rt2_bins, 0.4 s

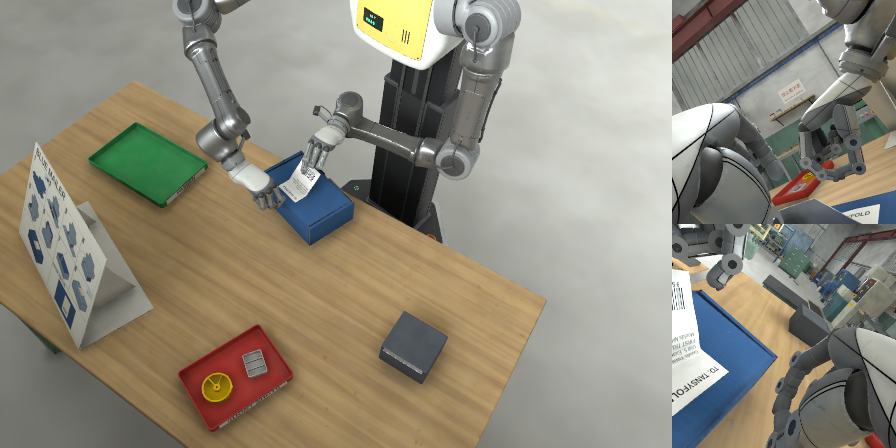R 564 -8 891, -2 27 -96, -5 96 27, 0, tips 19 48 119, 25 58 120, 7 48 68, -11 46 60. L 435 2 933, 71 12 -70, -65 -26 -71, 23, tips 15 -23 122, 17 -77 123, 7 -48 80, -11 -43 71. Base. Camera 1149 687 2052, -46 -37 -81, -66 75 4

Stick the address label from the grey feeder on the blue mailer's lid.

0 105 120 134 128 128 128 255 126 120 131 127 136 132 128 127 131 128 127 131 128 128 128 128 128 128 202 128 128 128 128 128 128 128 128 128 128 128 128 128 128 128
